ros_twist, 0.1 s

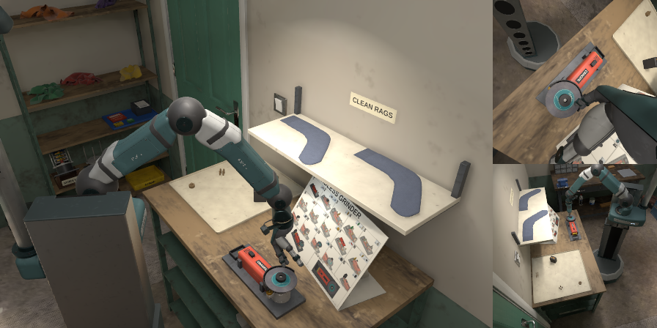R -17 -549 180, -54 -40 -74, 69 29 -66, 96, tips 15 -12 123, 21 102 125, 4 106 125. Base. Camera -935 -356 1139, 84 -6 -54, -8 -100 -2

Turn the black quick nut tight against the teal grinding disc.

twist: {linear: {x: -0.020, y: -0.021, z: 0.032}, angular: {x: 0.41, y: 0.07, z: 1.65}}
gripper: {position: 0.096}
thumb: {thumb_x: 0.000, thumb_y: 0.000, thumb_z: 0.000}
index: {index_x: 0.000, index_y: 0.000, index_z: 0.000}
middle: {middle_x: 0.000, middle_y: 0.000, middle_z: 0.000}
cmd_vel: {linear: {x: 0.000, y: 0.000}, angular: {z: 0.00}}
